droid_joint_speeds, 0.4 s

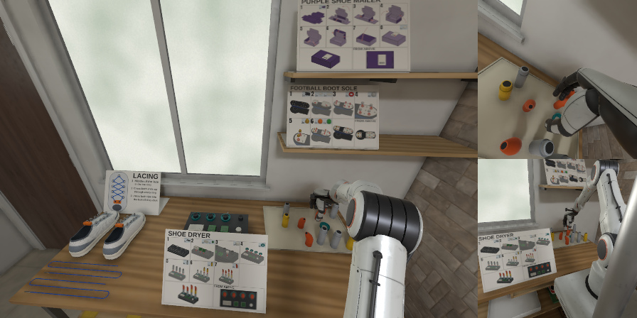R joints 21 40 82 25 27 -50, 787 -208 148, 3 2 -100, 100 -6 3, 66, tips 22 23 177, 34 110 178, 9 110 178, -14 57 94, -31 56 85. Torso joints 538. Base. Camera 34 162 854, 88 7 -46, 8 -100 0

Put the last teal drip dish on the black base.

[-0.07, 0.04, -0.08, -1.29, -0.10, 1.89, 0.52, 0.000, 0.000, 0.000, 0.000, 0.000, 0.000, 0.000, 0.000, 0.000, 0.000, 0.000, 0.000, 0.000, 0.000, 0.000, 0.000, 0.000, 0.000, 0.000]
